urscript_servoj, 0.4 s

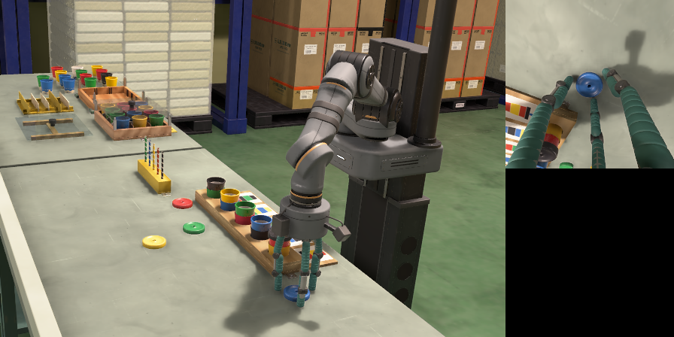R joints -76 39 57 75 -15 56 42, 464 426 14, 0 0 -100, 34 94 0, 69. Torso joints 787. Base. Camera 1111 1427 706, -44 -83 -34, -89 44 6
servoj([-1.3247, 0.6825, 0.9985, 1.3108, -0.2578, 0.9713, 0.7312])
rq_move(117)
set_torso([0.787])
set_base([0.000, 0.000, 0.0000])

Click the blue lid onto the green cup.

servoj([-1.3261, 0.6850, 0.9977, 1.3134, -0.2564, 0.9671, 0.7312])
rq_move(167)
